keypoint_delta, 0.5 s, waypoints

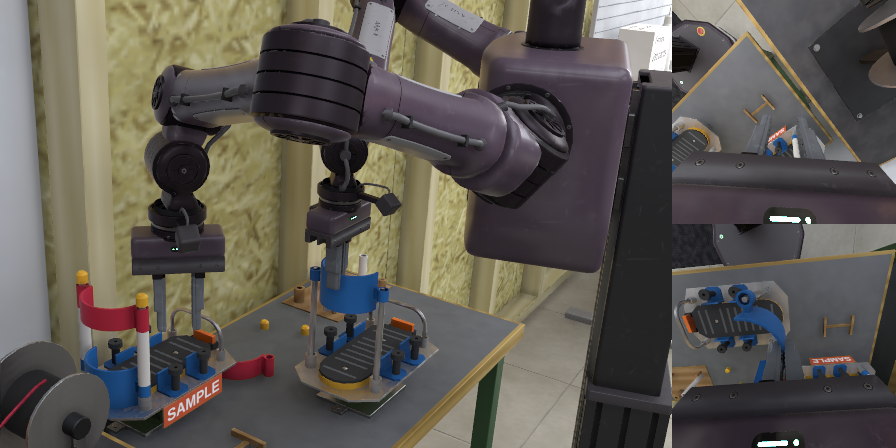R 27 511 1158, 0 100 0, -54 0 -84, 3. L -173 483 944, 0 100 1, -98 0 -22, 32. Base. Camera 760, 2 34 94, 100 -5 0

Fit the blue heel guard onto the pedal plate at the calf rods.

R500574500497500496502500504 L500500500500500500500500500 B500500500
